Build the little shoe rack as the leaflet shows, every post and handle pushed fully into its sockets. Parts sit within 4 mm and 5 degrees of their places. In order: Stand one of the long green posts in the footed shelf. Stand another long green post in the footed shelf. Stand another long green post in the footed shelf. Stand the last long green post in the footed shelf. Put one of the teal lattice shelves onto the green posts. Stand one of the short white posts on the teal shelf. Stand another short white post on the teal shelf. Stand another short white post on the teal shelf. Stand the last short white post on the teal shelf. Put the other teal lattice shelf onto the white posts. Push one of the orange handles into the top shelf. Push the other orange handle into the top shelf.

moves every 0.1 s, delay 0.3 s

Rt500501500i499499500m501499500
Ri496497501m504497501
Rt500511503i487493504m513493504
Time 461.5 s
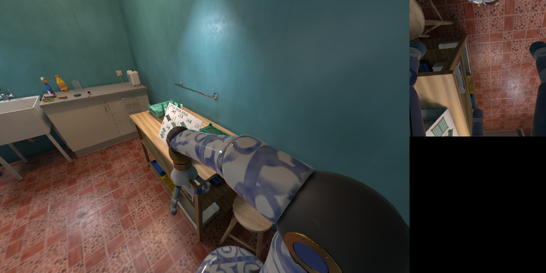C534 R482619328500600500400500493142t500418647i571541647m429541647e530537265

Rt500511504i487493504m513493504
Rt500511503i488493503m512493503
Rt500507501i492495501m508495501
Ri494497500m506497500
Rt500505500i495497499m505497499
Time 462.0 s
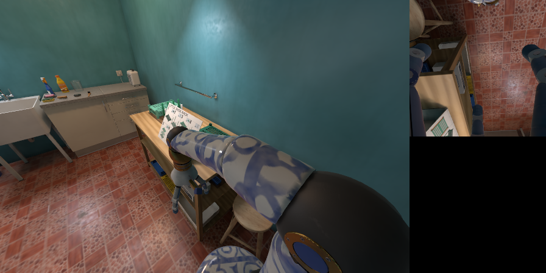C534 R482619328500600500400500493123t500428650i559534650m441534650e530537265

Rt500506500i495497499m505497499
Rt500507500i495497499m505497499
Rt500508499i494497499m506497499
Rt500508499i494497499m506497499
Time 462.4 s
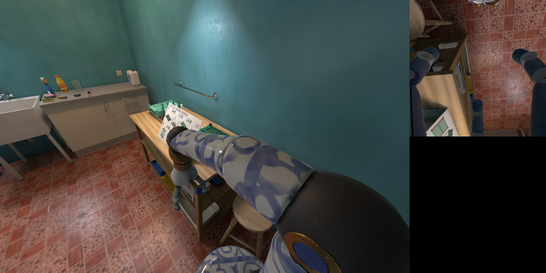C534 R482619328500600500400500493105t500435650i551529650m449529650e530537265

Rt500509498i495497498m505497498
Rt500509498i495497498m505497498
R500498500t500508498i496497498m504497498
R500494500t500505498e500494500
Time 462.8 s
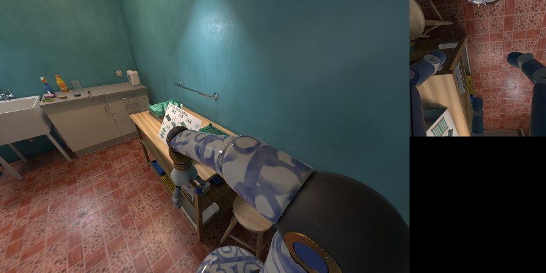C534 R482619328500600500400500493089t500445649i544526649m456526649e530537265

R500488500e500487500
R500482500e500481500
R500477500e500479500
R500473500e501478499
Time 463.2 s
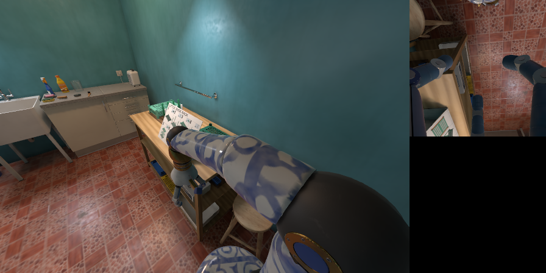C534 R482619328500600500400500493075t500455647i540523647m460523647e530536265

R500475500e500479499
R500478500e500479500
R500480500e500479500
R500479500e500479500
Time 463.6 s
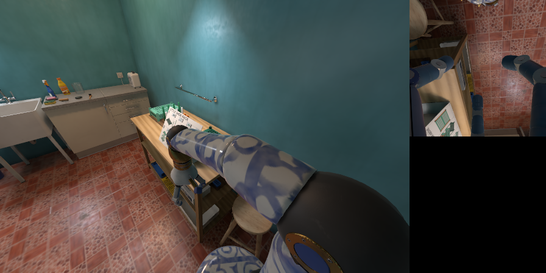C534 R482618328500600500400500493074t500455646i539522647m461522647e530536265

R501479501e500479500
R500478500e500479500
R500479500e500479500
R500479500e500479500
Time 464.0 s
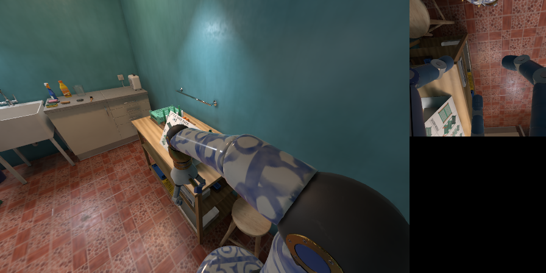C534 R482618328500600500400500493074t500455646i539522647m461522647e530536265

R500480500e500479500
R500479500e500479500
R500479500e500479500
R500479500e500479500
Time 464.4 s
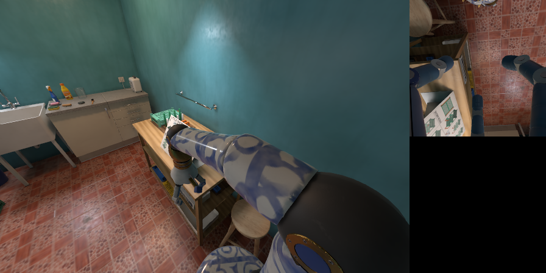C534 R482618328500600500400500493074t500455646i539522647m461522647e530536265

R500480500e500479500
R500483500e500479501
R500488500e499482501
Re500491501
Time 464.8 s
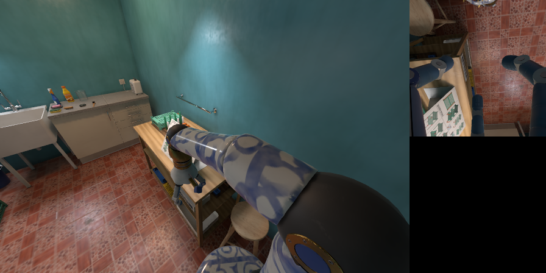C534 R482618328500600500400500493074t500455646i539522647m461522647e530536265

hold
hold
hold
hold
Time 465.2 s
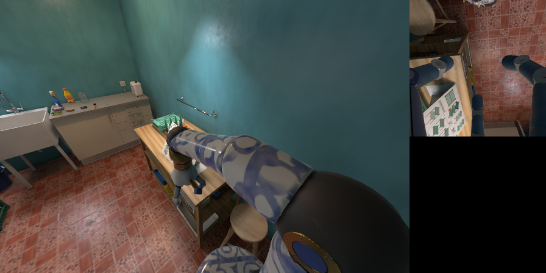C534 R482620328500600500400500492074t500455646i539522647m461522647e530537265

hold
B501503498
B503507496
B505512493
B506516491
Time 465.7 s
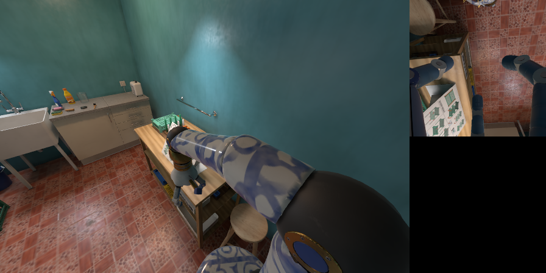C534 R482619328500600500400500493074t500455646i539522647m461522647e529537265

R500499500 B508520488
B510524486
B511528483
B513532481
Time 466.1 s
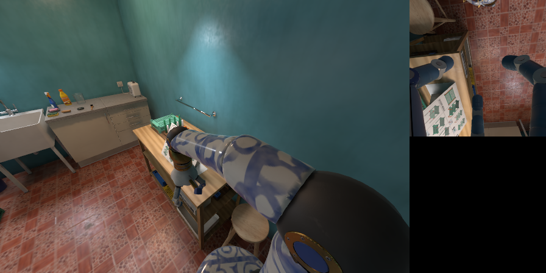C534 R482619328500600500400500493074t500455646i539522647m461522647e530537265

B514536479
B516540477
B518543475
B519546473
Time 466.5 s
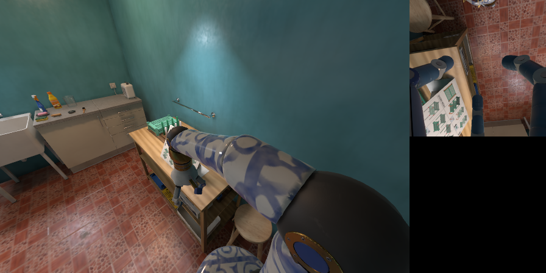C534 R482619328500600500400500493074t500455646i539522647m461522647e530537265

B520549471
B522553469
B523555467
B524557466
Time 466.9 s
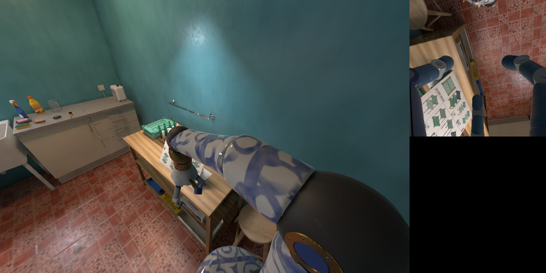C534 R482619328500600500400500493074t500455646i539522647m461522647e530537265

B525560465
B525562464
B526563463
B527564462
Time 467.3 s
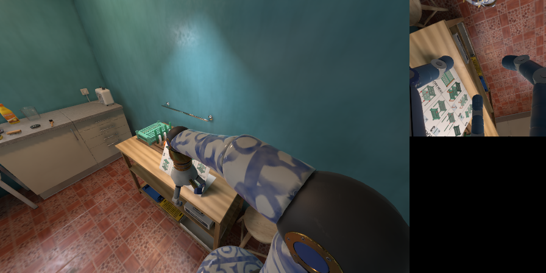C534 R482619328500600500400500493074t500455646i539522647m461522647e529537265

B528566461
B528567460
B529567460
B529568460
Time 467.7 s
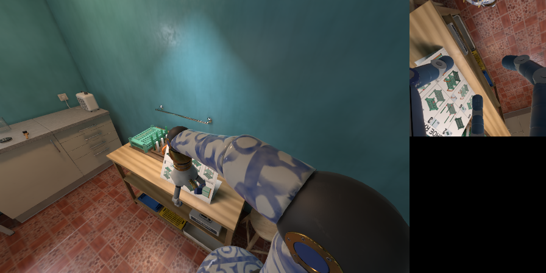C534 R482619328500600500400500493074t500455646i539522647m461522647e530537265

B529568460
B528568460
B528567460
B528566460
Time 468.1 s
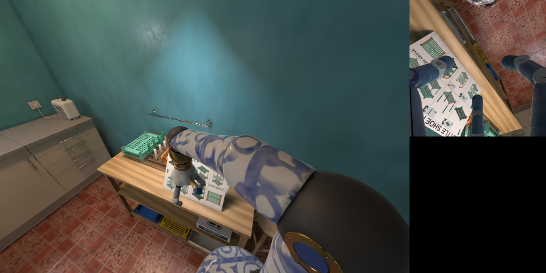C534 R482619328500600500400500493074t500455646i539522647m461522647e530537265

B528565461
B527564462
B527563463
B526561464
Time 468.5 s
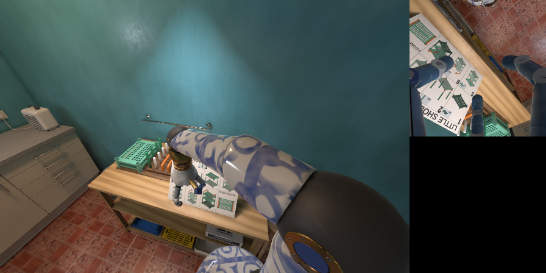C534 R482619328500600500400500493074t500455646i539522647m461522647e530537265

B525559466
B523557467
B522555468
B521552469
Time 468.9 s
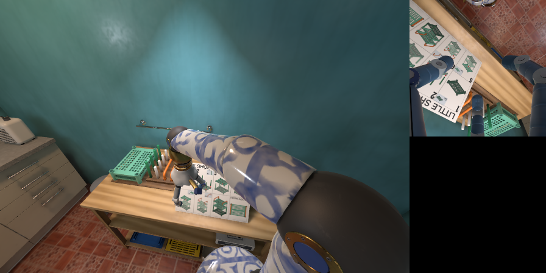C534 R482619328500600500400500493074t500455646i539522647m461522647e530537265

B520548471
B519545474
B517542476
B516539477
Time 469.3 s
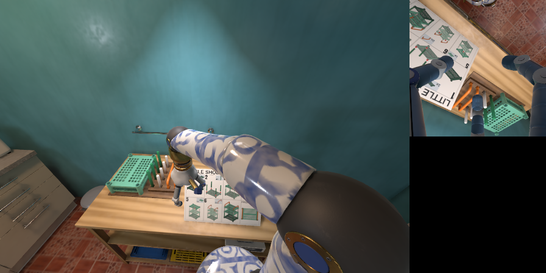C534 R482619328500600500400500493074t500455646i539522647m461522647e530537265

B514535479
B512531482
B511527484
B510524486
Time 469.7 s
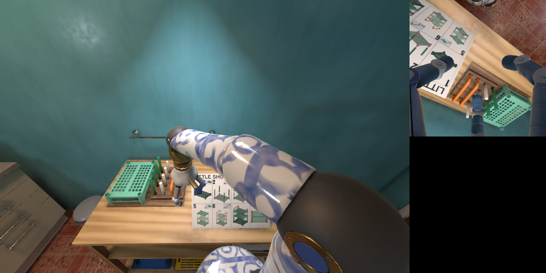C534 R482619328500600500400500493074t500455646i539522647m461522647e530537265

B508520489
B506515491
B504510494
B502506496
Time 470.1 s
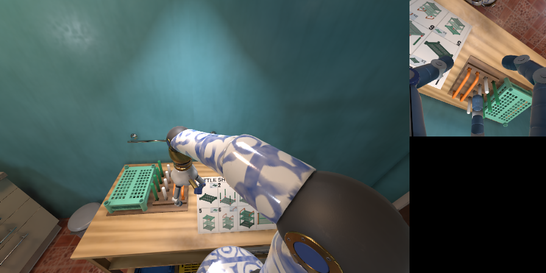C534 R482619328500600500400500493074t500455646i539522647m461522647e530537265

hold
hold
hold
hold
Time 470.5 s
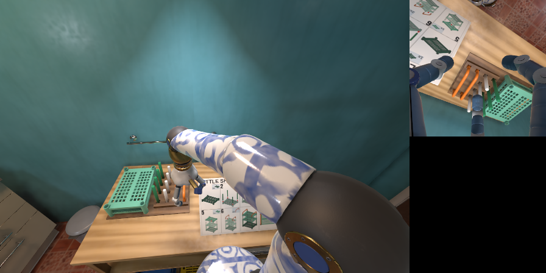C534 R482619328500600500400500493074t500455646i539522647m461522647e530537265

hold
R499500501500501500500
R494500507500504500500
R485500515500508500500
R475501523500514501500
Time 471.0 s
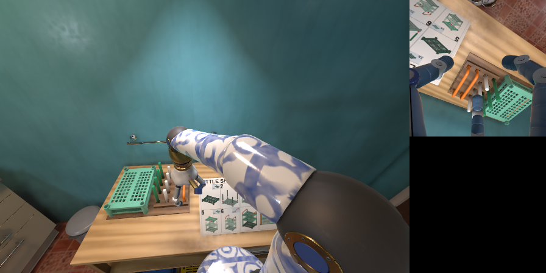C534 R482619328500600500400500493074t500455646i539522647m461522647e530537265

R466504530499519501500
R459509536499523501500
R453515539500526501500
R449520539501528501500
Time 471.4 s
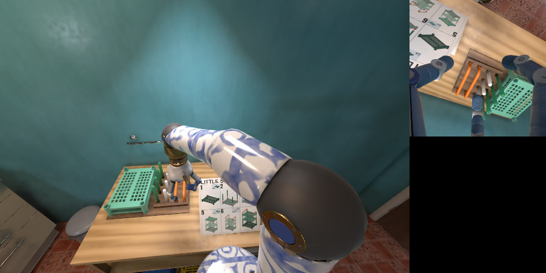C534 R474620336500600499400500509074t500455646i539522647m461522647e522539276

R448525537501529501500
R450531534501529500500
R453534528501528500500
R458534522502525501500
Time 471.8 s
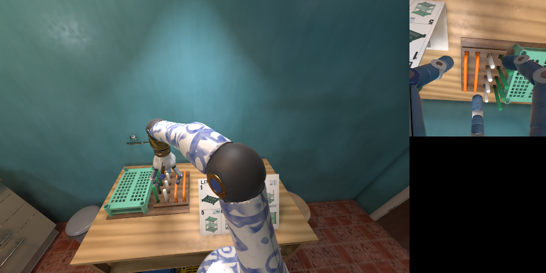C534 R454626352500600498411501546074t500455646i539522647m461522647e505550295

R465531516502521501500
R474526511502517501500
R482519507502512501500
R490510503501506501500
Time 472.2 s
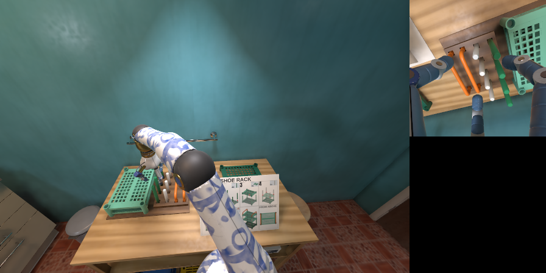C534 R435641363500600499436501577074t500455646i539522647m461522647e489567306

hold
R500500500
hold
hold
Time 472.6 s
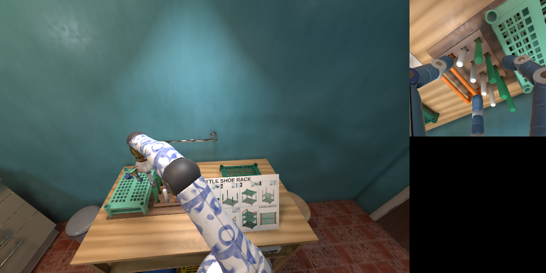C534 R429648366500600500448500585074t500455646i539522647m461522647e485573308

R500510501t500504500i496498500m504498500
R500522501t500509500i491496500m509495500
R500533501t500512500i489494500m511494500
R501538501t500512500i489494500m511494500
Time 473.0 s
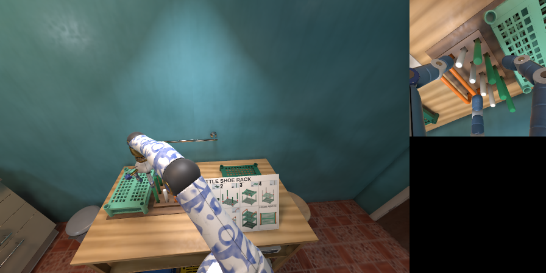C534 R429648366500600500447500585074t500455646i539522647m461522647e485573308

R501533501t500512500i489494500m511494500
R500525500t500512500i489494500m511494500
R500513500t500512500i489493500m511494500
Rt500512500i489493500m511493500
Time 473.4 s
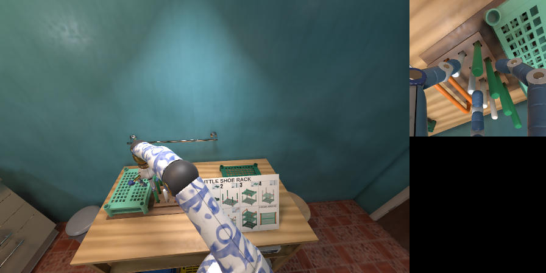C534 R429662366500600500447500585048t500468647i528516647m472516647e483577310

Rt500507500i494496499m506496499
Rt500507497i490494495m510494495
Rt500501500i499499500m502499500
Rt500509496i488493494m512493494
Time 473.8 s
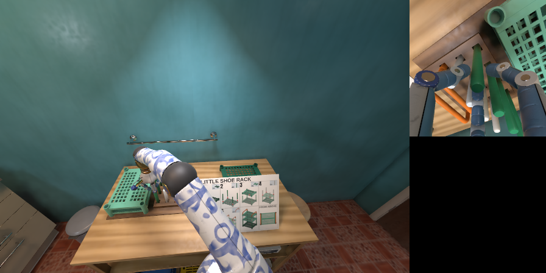C534 R429667367500600500447500585019t500483647i516509647m484509647e482578311

Rt500518491i478488486m522488486
Rt500524485i470483477m529484477
Rt500523486i471484478m529484478
hold
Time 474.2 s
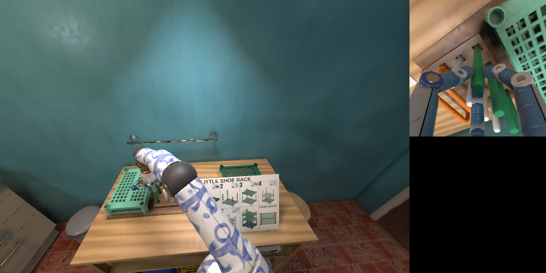C534 R429667367500600500447500585014t500485646i513507646m487507646e482578311

Rt500521487
R500498500
R500490500
R500479500
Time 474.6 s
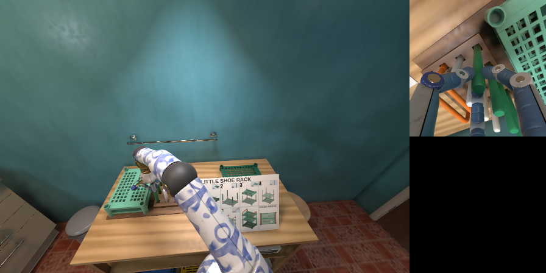C534 R429667367500600500447500585012t500487645i512507646m487507646e483578311

R500469499
R500461499
R500454500
R502448500
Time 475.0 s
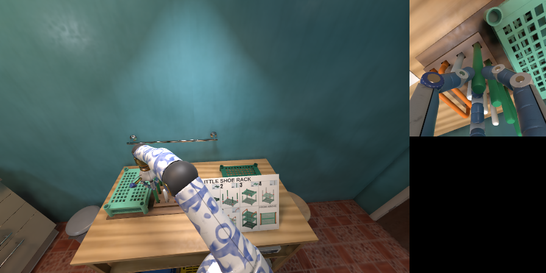C534 R429659366499600500447500585012t500487645i512507646m487507646e484575310

R509448501500501499500
R518452502500502499500
R534468505500505500500
R548485508499509500500
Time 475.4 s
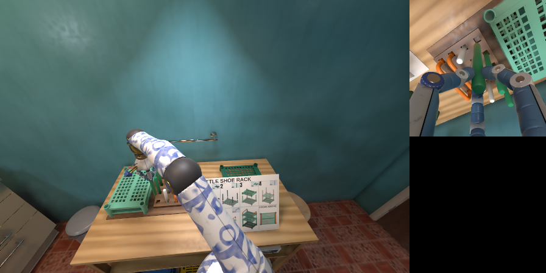C534 R430638367500600500448500585012t500487645i512507646m487507646e487570307

R554495509499510500500
R554499509500509499500
R555500508500509499500
R555501508500509499500
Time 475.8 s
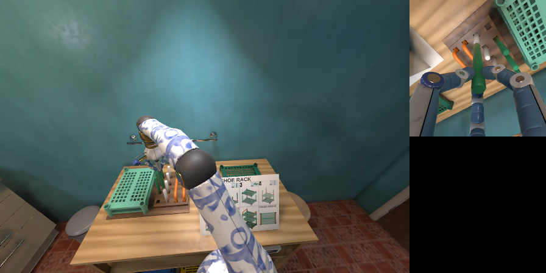C534 R448629369499600500457500590012t500487645i512507646m487507646e497559304

R555501508499508499500
R555501508499508500500
R555501509500509500500
R555501508500509499500
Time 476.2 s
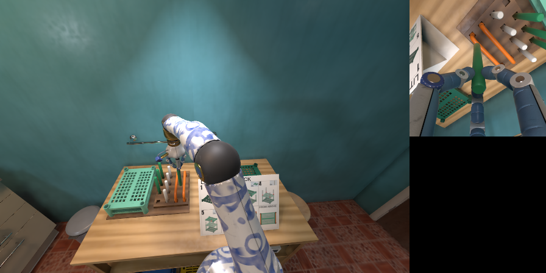C534 R472630373500600500469500595012t500487645i512507646m487507646e508552301

R554501508500509499500
R554501509500509499500
R555501508500509499500
R555502508500508500500
